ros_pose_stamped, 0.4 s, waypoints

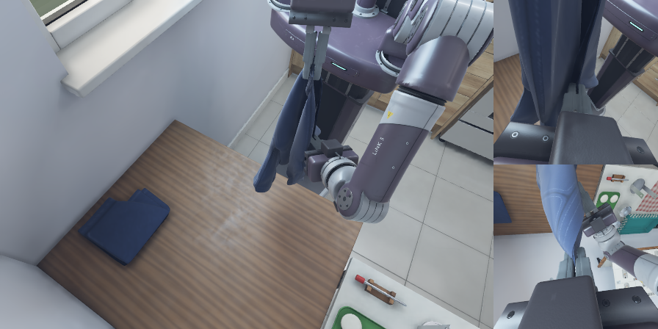R 418 127 612, 36 32 -88, -50 86 11, 7. L 399 170 416, -52 -71 -48, -81 59 1, 2. Base. Camera 790 308 957, -38 -33 -86, -69 73 3
right_pose: {position: {x: 0.4180, y: 0.1274, z: 0.6116}, orientation: {x: -0.237, y: 0.939, z: 0.117, w: 0.221}}
right_gripper: {position: 0.0069}
left_pose: {position: {x: 0.3986, y: 0.1700, z: 0.4156}, orientation: {x: 0.391, y: -0.766, z: 0.230, w: 0.457}}
left_gripper: {position: 0.0019}
base: {forward: 0.0000, left: 0.0000, turn_left: 0.000}

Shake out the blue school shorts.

right_pose: {position: {x: 0.4415, y: 0.1099, z: 0.6086}, orientation: {x: -0.176, y: 0.953, z: 0.116, w: 0.220}}
right_gripper: {position: 0.0072}
left_pose: {position: {x: 0.4159, y: 0.1748, z: 0.4211}, orientation: {x: 0.475, y: -0.716, z: 0.283, w: 0.427}}
left_gripper: {position: 0.0000}
